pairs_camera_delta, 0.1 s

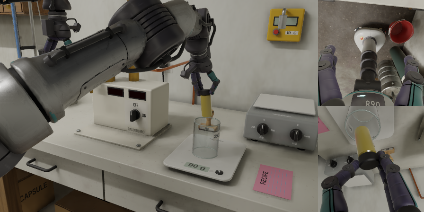R 113 -41 675, 23 77 60, -80 -20 56, 21, tips 0 -20 96, 8 13 104, -8 12 104. L -217 -89 606, -1 96 29, 89 15 -43, 83, tips 0 50 96, 8 -49 97, -8 -49 97. Camera 1169, 1 -96 -29

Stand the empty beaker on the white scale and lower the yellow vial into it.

R: position x=+5 y=+3 z=-1 rotation rx=-0.1 ry=+0.3 rz=-0.1 grip=-15 thumb thumb_x=+0 thumb_y=+7 thumb_z=-2 index index_x=+2 index_y=-6 index_z=-1 middle middle_x=-2 middle_y=-6 middle_z=-1 | L: position x=+0 y=+0 z=+0
